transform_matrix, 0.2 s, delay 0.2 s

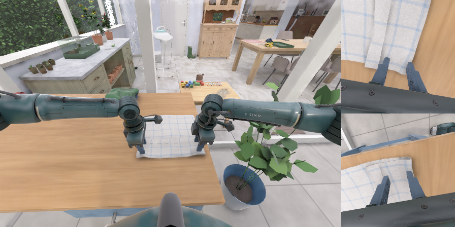R 449 -117 860, 3 8 -100, -100 -5 -4, 36. L 437 117 860, 3 -7 -100, -100 -3 -3, 37. Base. Head 0 39. Camera 115 0 1302, 78 0 -63, 0 -100 0
right matrix: 0.050 -0.998 0.032 0.449 -0.996 -0.048 0.076 -0.117 -0.074 -0.036 -0.997 0.860; gripper: 0.036
left matrix: 0.029 -0.999 0.033 0.437 -0.997 -0.031 -0.070 0.117 0.071 -0.031 -0.997 0.860; gripper: 0.037
base: 0.000 0.000 0.000
head: 0.001 0.683

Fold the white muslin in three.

right matrix: 0.049 -0.998 0.033 0.428 -0.995 -0.046 0.088 -0.128 -0.086 -0.037 -0.996 0.858; gripper: 0.030
left matrix: 0.028 -0.999 0.041 0.416 -0.996 -0.032 -0.087 0.124 0.088 -0.039 -0.995 0.858; gripper: 0.030
head: 0.001 0.684
